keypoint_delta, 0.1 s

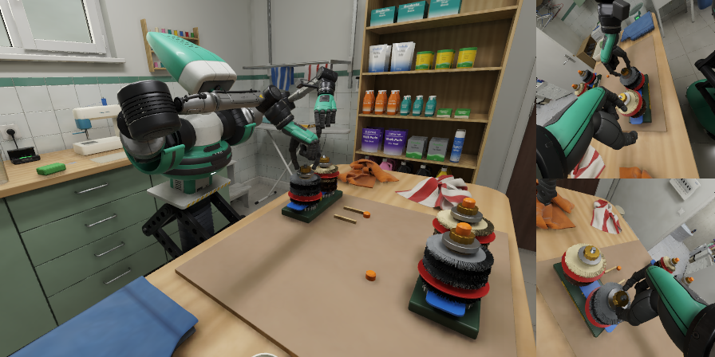R 103 242 752, 1 100 -1, 98 -1 -20, 21, tips 13 23 125, 17 73 126, 7 45 63, -10 42 56, -22 42 51. L 182 185 961, 0 100 0, 23 0 97, 28, tips 15 -17 124, 15 -76 125, 6 -44 74, -10 -41 66, -22 -39 60. Base. Camera 413, -1 35 94, 100 3 0

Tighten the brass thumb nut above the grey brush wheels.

R500500500491501502509501498t502492500i498503500m500499506r500498504l500498505 L500500500501500504499500495t500500500i500500500m500500500r500500500l500500500 B500500500
